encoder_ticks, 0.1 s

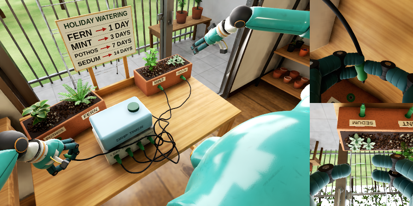R joints 71 93 -44 114 73 -60 -47, 571 -343 236, 66 7 -75, -10 99 0, 26, tips 0 -22 130, 12 21 131, -12 21 131. L joints 38 82 -24 110 90 -67 -32, 466 325 66, 22 -33 -92, -39 83 -39, 2, tips 0 12 129, 12 -5 130, -12 -12 133. Torso joints 446. Base. Camera 48 233 616, 61 -38 -70, -55 -83 -2
2858,3105,1542,3350,2880,1367,1511,26,0,-22,130,12,21,131,-12,21,131,2482,2978,1771,3298,3077,1290,1683,2,0,12,129,12,-5,130,-12,-12,133,446,0,0,2048

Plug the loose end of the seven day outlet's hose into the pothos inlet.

2858,3106,1542,3350,2880,1368,1510,26,0,-22,130,12,21,131,-12,21,131,2556,2920,1726,3204,3063,1229,1583,0,0,0,122,12,3,125,-12,3,125,446,0,0,2048
